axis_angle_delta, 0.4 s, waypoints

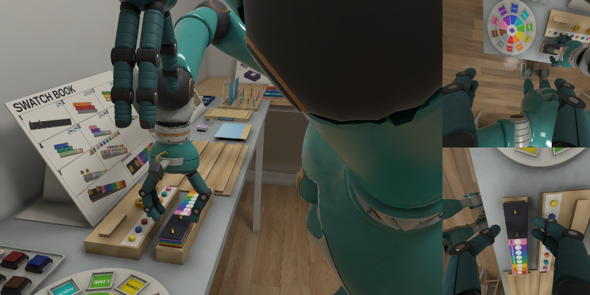R 406 67 81, 1 0 -100, 99 -12 1, 53, tips 0 -35 145, 12 35 146, -12 34 146. L 375 250 346, 0 0 -100, 0 -100 0, 126, tips 0 75 145, 12 -74 147, -12 -74 147. Base. Camera 266 624 431, 9 -93 -36, -99 -10 0

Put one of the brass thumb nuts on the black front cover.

right position: 1.6 -1.6 1.3; rotation: 0.01 0.01 1.00 1.5; gripper: 4.8; thumb: 0.0 0.4 0.0; index: 0.0 -0.4 0.0; middle: 0.0 -0.4 0.0
left rotation: 0.66 0.75 0.05 0.1
base: 0.0 0.0 0.0
